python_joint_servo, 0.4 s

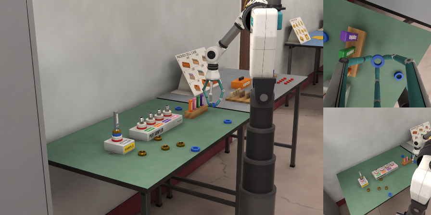R joints 44 102 -95 91 -79 39 22, 219 -626 72, 0 0 -100, -79 62 0, 37, tips 0 -23 199, 23 14 199, -21 13 199. Torso joints 474. Base. Camera 182 1844 795, 13 -95 -29, -99 -13 -2
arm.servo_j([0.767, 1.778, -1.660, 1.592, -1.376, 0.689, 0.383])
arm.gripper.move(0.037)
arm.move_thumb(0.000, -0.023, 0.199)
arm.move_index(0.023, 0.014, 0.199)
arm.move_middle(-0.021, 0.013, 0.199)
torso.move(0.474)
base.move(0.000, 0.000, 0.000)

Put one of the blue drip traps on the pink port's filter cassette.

arm.servo_j([0.859, 1.729, -1.461, 1.683, -1.530, 0.966, 0.613])
arm.gripper.move(0.022)
arm.move_thumb(0.000, -0.012, 0.196)
arm.move_index(0.009, 0.006, 0.195)
arm.move_middle(-0.007, 0.004, 0.195)
